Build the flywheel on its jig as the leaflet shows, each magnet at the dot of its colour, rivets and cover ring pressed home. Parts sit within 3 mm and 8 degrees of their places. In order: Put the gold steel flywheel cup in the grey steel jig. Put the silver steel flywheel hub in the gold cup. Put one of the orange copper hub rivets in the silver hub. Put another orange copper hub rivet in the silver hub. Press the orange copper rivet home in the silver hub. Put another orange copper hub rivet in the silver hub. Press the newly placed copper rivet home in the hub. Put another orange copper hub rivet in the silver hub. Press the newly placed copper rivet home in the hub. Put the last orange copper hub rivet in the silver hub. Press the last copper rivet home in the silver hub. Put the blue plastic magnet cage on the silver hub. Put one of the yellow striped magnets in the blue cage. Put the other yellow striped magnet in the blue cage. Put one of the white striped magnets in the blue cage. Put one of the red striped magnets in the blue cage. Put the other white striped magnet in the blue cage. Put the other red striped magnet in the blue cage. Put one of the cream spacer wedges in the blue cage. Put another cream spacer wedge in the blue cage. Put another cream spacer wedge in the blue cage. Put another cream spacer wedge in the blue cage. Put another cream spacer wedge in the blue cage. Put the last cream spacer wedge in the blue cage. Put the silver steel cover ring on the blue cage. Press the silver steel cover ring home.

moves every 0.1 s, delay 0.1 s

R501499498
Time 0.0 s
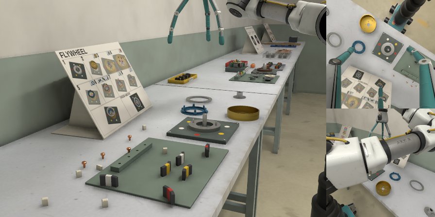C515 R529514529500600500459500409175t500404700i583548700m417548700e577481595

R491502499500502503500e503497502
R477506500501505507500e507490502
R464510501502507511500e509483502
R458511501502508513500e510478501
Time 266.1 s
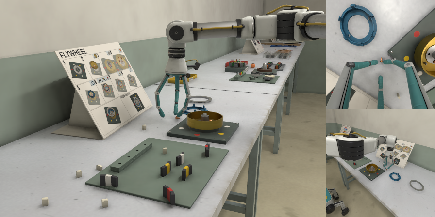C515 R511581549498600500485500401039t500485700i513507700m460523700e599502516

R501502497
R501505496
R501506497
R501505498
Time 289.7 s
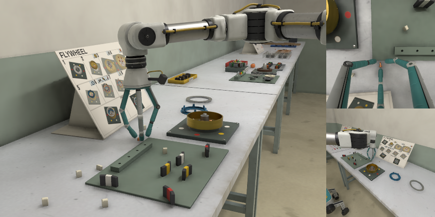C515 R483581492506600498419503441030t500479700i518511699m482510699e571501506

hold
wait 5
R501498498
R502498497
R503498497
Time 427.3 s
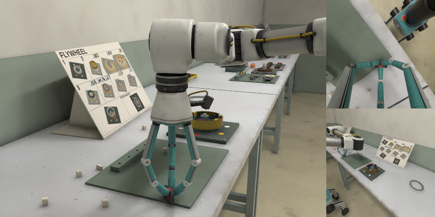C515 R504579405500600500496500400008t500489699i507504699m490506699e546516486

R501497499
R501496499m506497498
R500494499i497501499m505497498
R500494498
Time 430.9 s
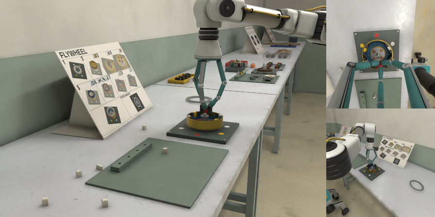C515 R534563510500600500554500416008t500489698i508504699m490506699e625504517

R512508536501494500500
R510510531500495500500
R507508521
R504504510501498500500m506496497
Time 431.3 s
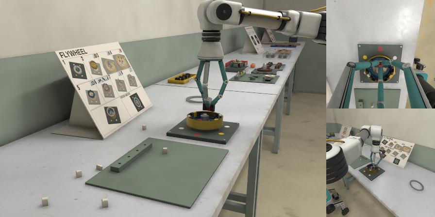C515 R538565524500600500561500420008t500489698i508504699m490506699e629504517

R501500502501499500500
hold
R500498498
hold
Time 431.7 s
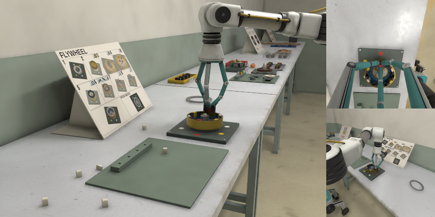C515 R539567528501600500563500422008t500489698i508504699m490505699e630504516

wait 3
R501499499499500501500
R501499499497500501500
R501500499496500502500
R500500500
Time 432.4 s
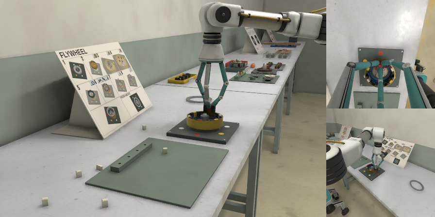C515 R539567528500600498562499422008t500489698i508504699m490505699e630504516

R500501499498499501500
R501501499
R501502499
R501503499
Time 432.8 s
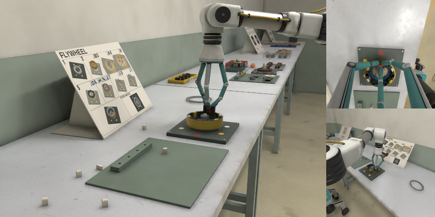C515 R539568528499600496563497422008t500489698i508504699m490505699e631504516

R501503499
R500503499
R500502499
R500502498
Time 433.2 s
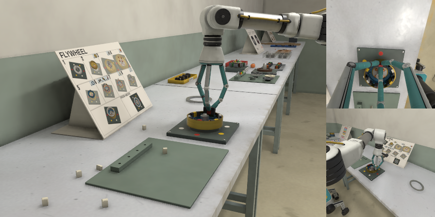C515 R539570528499600496563497422008t500489698i508504699m490505699e631504516

Rm506497498
R501500498
hold
hold
hold
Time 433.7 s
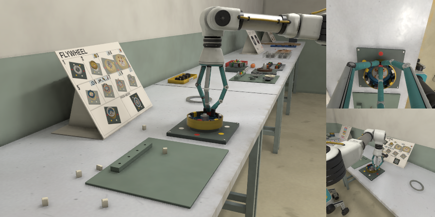C515 R539570528499600496563497422008t500489698i508504699m490506699e631504516

hold
hold
R500498499
R500498500
Rm506496498
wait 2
Rt500501500i498500500m503498499
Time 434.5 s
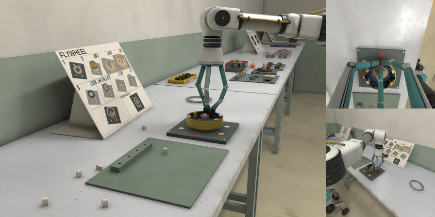C515 R539570528499600496563497422008t500489698i508504699m490506699e631504516

Rt500499500i500500501m501500500
Ri501501500m499500500
Rt500498500i501501500m499501500
Rt500497500i502502499m498501499
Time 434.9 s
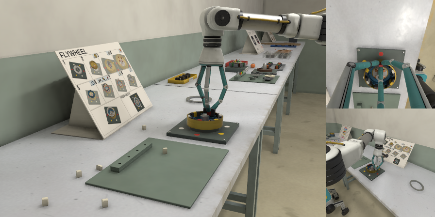C515 R539570528499600496563497422010t500488699i509504700m489506699e631504516

Rt500497500i503502500m498501500
Rt500494500i508504500m495503500
Rt500495501i507504501m495503501
hold
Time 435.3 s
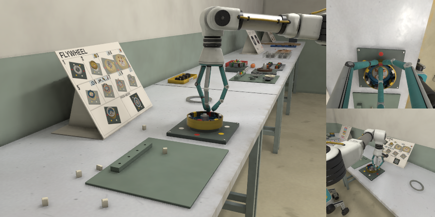C515 R539570528499600496563497422018t500484699i512507699m487508699e631504516

hold
Rt500499500i501501500m499500500
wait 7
R501494499
R499490499
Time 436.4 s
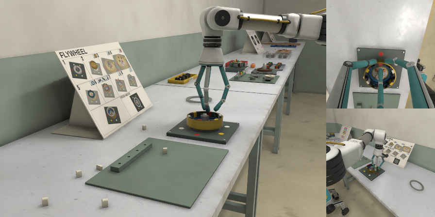C515 R539570528499600496563497422028t500479699i518510700m483510699e631504516

R491487497500501500500
R480489495499503501500
R470492493499504501500
R464495493499504501500e467502503
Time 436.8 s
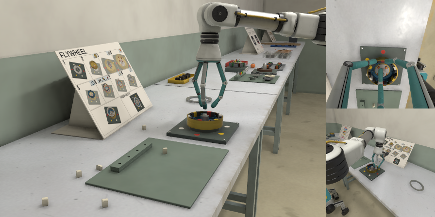C515 R535567528498600495562497421028t500479699i518510700m483510699e628504517

R460496492499504501500
R458497491498505501500
R455498490498505502500
R454499490498505502500
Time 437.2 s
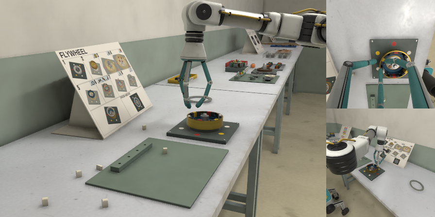C515 R523566525497600493558496419028t500479699i518510700m483510699e616505517

R453499490498505502500
R452499491498505501500
R453499491499506501500
R454499491499505502500
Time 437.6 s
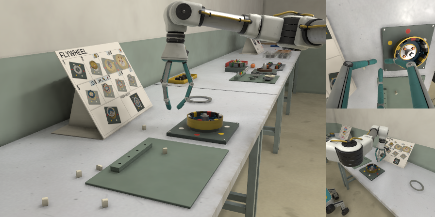C515 R507567522495599491553494416028t500479699i518510700m483510699e601507516

R457502491499505502500
R461508492498504502500e464503489
R465521493499504501500
R470531494499504501500
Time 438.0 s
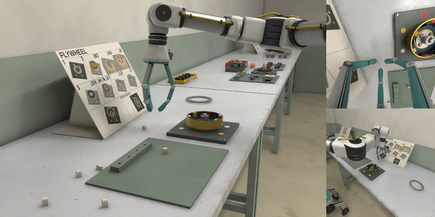C515 R490568519494599488548493413028t500479699i518510700m483510699e587508513

R480531495
R490521497
R498510498
hold
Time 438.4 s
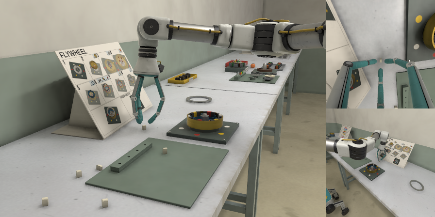C515 R484577518493599488545492411028t500479699i518510700m483510699e580512510

hold
hold
hold
Rt500504500i496497500m496503500
Rm495503501
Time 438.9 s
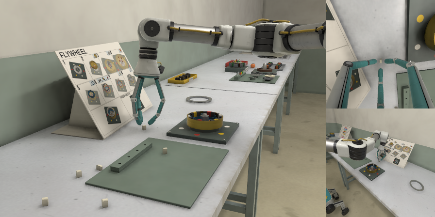C515 R484579518492599488545493411028t500479699i518510700m483510699e580512510

Rt500504500i496498500m494503501
Rm494503501
Rm495503500
Rm496503500
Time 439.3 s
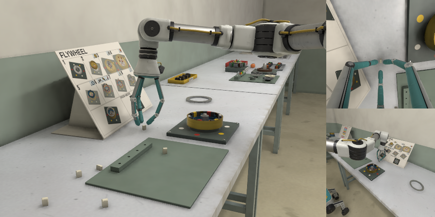C515 R484579518492599488545493411027t500484699i513508700m475514701e580512510

Rm496503500
Rm495503500
Rm495502500
Rm495502500
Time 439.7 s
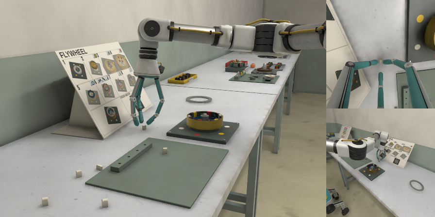C515 R484579518492599488545493411031t500484699i513508700m471517700e580512510

Rm495503500
Rm496503499
Rm496503499
Rm495503499
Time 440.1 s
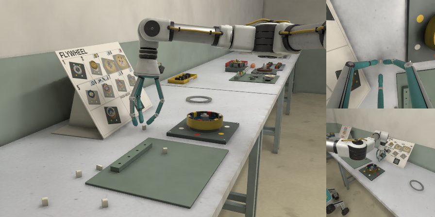C515 R484579518492599488545493411036t500484699i513508700m464521700e580512510

R500500498500502500500
R500502497501505500500
R500505497501506500500
R500508498
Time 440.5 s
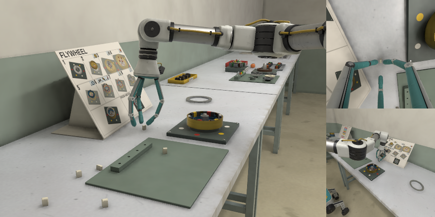C515 R483579518492599489543493410039t500484699i513508700m460523699e580512510

R500507499
R500505499
hold
hold
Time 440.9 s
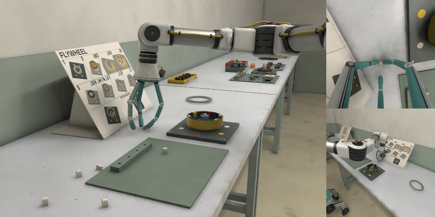C515 R483582518492599489540493409039t500484699i513508700m460523699e581514510

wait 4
R501498499500501500500
R502498499500502500500
hold
hold
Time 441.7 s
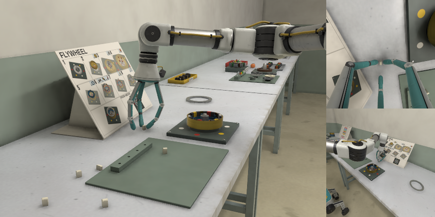C515 R483582518492599489540493408039t500484699i513508700m460523699e581514510

hold
Rt500501500i499499500
hold
Ri499499500
Rt500501500i498499500
hold
Rt500501500
Rt500501500i498499500
hold
Rt500501500
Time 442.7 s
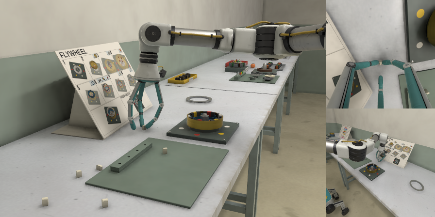C515 R484582518492599489539493408035t500487699i510506700m460523699e581514510

Rt500501500i498499500
hold
Rt500501500i498499500
Ri498499500
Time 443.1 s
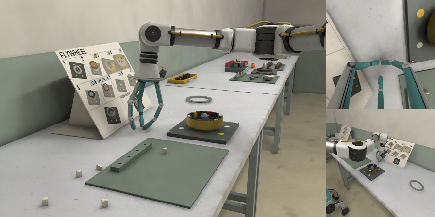C515 R484582518492599489539493408033t500487699i508505700m460523699e581514510

hold
Rt500501500i498498500
hold
Ri498497499
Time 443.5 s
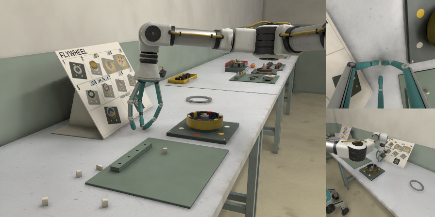C515 R484582518492599489539493408032t500488700i507504700m460523699e581514510

Rt500501501i498497499
hold
Ri498497499
R500497499t500503500
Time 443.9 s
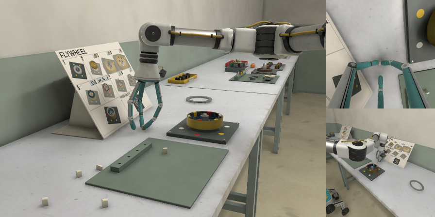C515 R484582518492599489539493408032t500487701i506504700m460523699e581514510

R500496499
R500494498
R501492498
R501489498
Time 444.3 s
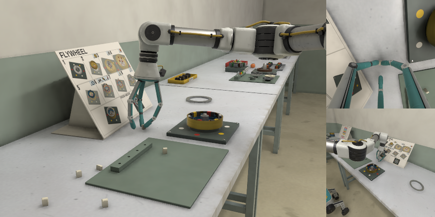C515 R483581518492599489539493408032t500488701i506504700m460523699e581514510

R501487499
R501485499
R501485499
R501484499
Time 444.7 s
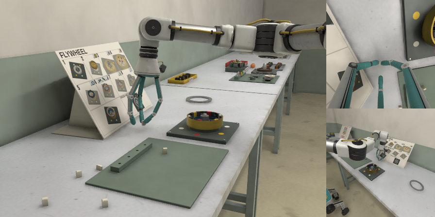C515 R484577518492599489539493408032t500488701i506504700m460523699e581512510

R500486498
R500490498
Re498496500
hold
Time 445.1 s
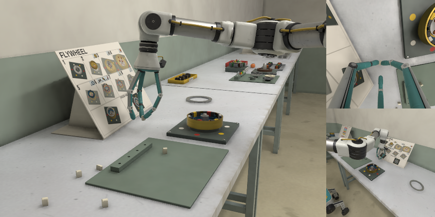C515 R484573518492599489539493408032t500488701i506504700m460523699e581511510

hold
hold
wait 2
R510483498500498500500
R520470497500496500500
